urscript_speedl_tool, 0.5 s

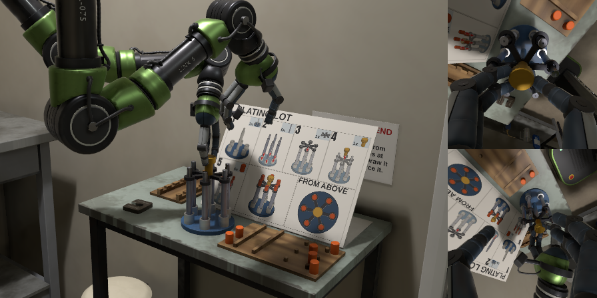R 62 250 1097, -8 96 25, -94 1 -35, 78, tips 0 -47 146, 12 48 147, -12 47 146. L -31 370 1200, 0 100 3, -20 3 -98, 24, tips 0 21 144, 12 -23 146, -12 -17 145. Camera 1389, 1 28 96, 100 -3 0

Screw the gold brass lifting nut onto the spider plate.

speedl(in_tool([0.028, 0.034, 0.032, 0.01, 0.16, 0.04]), a=5) # right
rq_move(126) # right
set_thumb([0.000, 0.014, 0.000]) # right
set_index([0.000, -0.014, 0.000]) # right
set_middle([0.000, -0.014, 0.000]) # right
speedl(in_tool([0.002, -0.001, -0.030, 0.00, 0.00, 0.00]), a=5) # left
rq_move(167) # left
set_thumb([0.000, 0.027, 0.005]) # left
set_index([0.000, -0.022, 0.003]) # left
set_middle([0.000, -0.032, 0.004]) # left
